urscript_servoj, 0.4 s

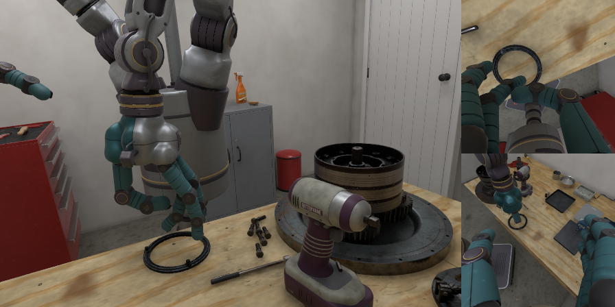R joints 2 28 -6 108 46 56 -37, 644 -21 1242, 4 80 -60, 100 -3 3, 202, tips 0 -119 232, 37 116 235, 0 116 235, -37 116 235. L joints 5 36 -4 129 -48 15 150, 523 214 948, 5 -10 -99, 38 -92 11, 0, tips 0 -35 181, 37 -112 234, 0 -41 235, -37 -112 235. Torso joints 225. Camera 998 627 1265, -88 -37 -29, -37 93 -8
servoj([0.0324, 0.4866, -0.1010, 1.8897, 0.7956, 0.9707, -0.6503]) # right
rq_move(0) # right
set_thumb([0.000, -0.119, 0.232]) # right
set_index([0.037, 0.116, 0.235]) # right
set_middle([0.000, 0.116, 0.235]) # right
set_ring([-0.037, 0.116, 0.235]) # right
servoj([0.0933, 0.6225, -0.0689, 2.2433, -0.8370, 0.2678, 2.6135]) # left
rq_move(255) # left
set_thumb([0.000, -0.035, 0.181]) # left
set_index([0.037, -0.112, 0.234]) # left
set_middle([0.000, -0.041, 0.235]) # left
set_ring([-0.037, -0.112, 0.235]) # left
set_torso([0.225])

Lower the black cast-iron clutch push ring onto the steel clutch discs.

servoj([0.0320, 0.4861, -0.1008, 1.8905, 0.7959, 0.9697, -0.6503]) # right
servoj([0.0871, 0.6367, -0.0693, 2.2351, -0.8342, 0.2647, 2.6179]) # left
set_thumb([0.000, -0.034, 0.181]) # left
